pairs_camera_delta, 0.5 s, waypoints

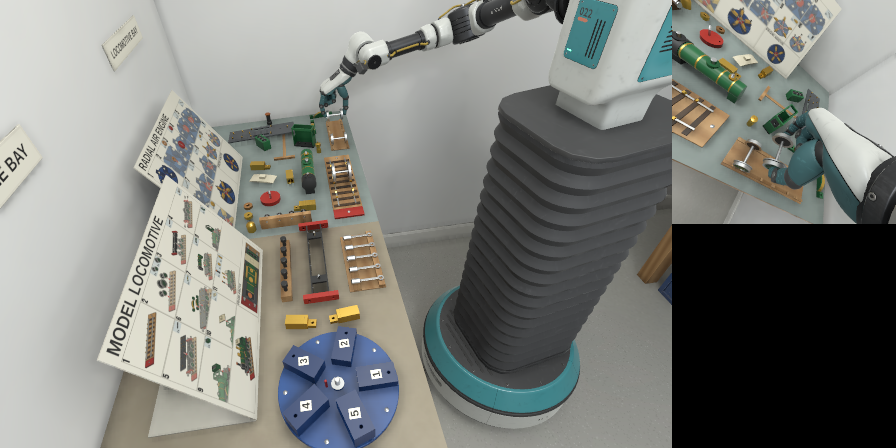R -6 -378 1292, 7 73 68, -99 13 -4, 32, tips 15 14 124, 15 77 125, 6 45 63, -10 42 56, -22 42 51. Base. Camera 1553, -8 -73 -67

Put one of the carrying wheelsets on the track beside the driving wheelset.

position x=+10 y=+122 z=-113 rotation rx=-0.3 ry=+0.0 rz=+0.0 grip=-15 thumb thumb_x=+1 thumb_y=+23 thumb_z=-4 index index_x=+2 index_y=-23 index_z=-5 middle middle_x=+0 middle_y=+0 middle_z=+0 ring ring_x=+0 ring_y=+0 ring_z=+0 little little_x=+0 little_y=+0 little_z=+0 | base forward=+0 left=+0 turn_left=+0.0
